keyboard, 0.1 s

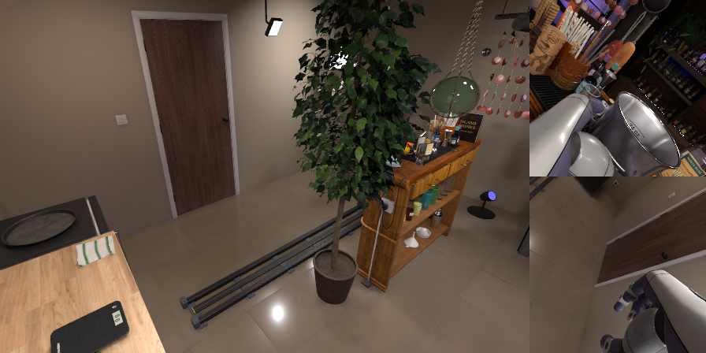R 723 547 2931, -11 96 27, -92 0 -38, 20, tips 15 22 124, 15 72 126, 6 43 74, -10 41 65, -21 39 59. L 1090 624 2225, 7 20 -98, -100 0 -7, 88, tips 14 6 124, 20 -100 126, 4 -95 125, -13 -94 122, -27 -92 108. Base. Camera 1801, -1 44 90, 100 2 0

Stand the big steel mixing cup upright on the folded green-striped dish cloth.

L> a24 w7 e4 x15 thumb 0 1 0
